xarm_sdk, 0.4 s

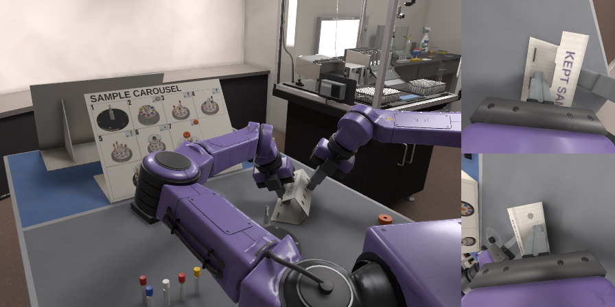R 588 45 60, 35 32 -88, -39 -81 -45, 0. L 597 111 18, 18 -44 -88, -40 -85 35, 0. Base. Camera -242 398 511, 91 -15 -39, -16 -99 1
right.set_servo_cartesian([587.9, 45.0, 59.6, -153.0, -8.8, -30.1])
right.set_gripper_position(0)
left.set_servo_cartesian([596.6, 110.8, 18.0, 158.5, -19.2, -18.2])
left.set_gripper_position(0)
base.move(0.0, 0.0, 0.0)

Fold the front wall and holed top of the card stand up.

right.set_servo_cartesian([573.5, 14.2, 51.8, -155.1, -9.1, -29.7])
right.set_gripper_position(136)
left.set_servo_cartesian([596.9, 111.7, 10.4, 158.8, -18.7, -18.3])
